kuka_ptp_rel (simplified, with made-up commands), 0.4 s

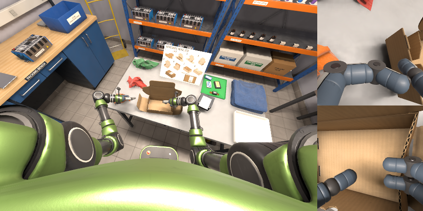R joints -3 0 94 63 -78 80, 519 -49 67, 30 38 -88, 7 -92 -38, 30, tips 0 -24 130, 12 23 131, -12 23 131. L joints 31 7 86 71 -108 46, 540 277 104, 53 -46 -71, -31 -89 33, 23, tips 0 46 146, 12 22 98, -12 -11 147. Torso joints 707. Base. Camera 93 5 872, 45 3 -89, 6 -100 0

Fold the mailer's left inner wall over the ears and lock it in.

R: GRIP(35.0)
L: PTP_REL {A1 -2.77, A2 1.53, A3 -10.80, A4 1.68, A5 0.86, A6 -6.84}
L: GRIP(23.3)
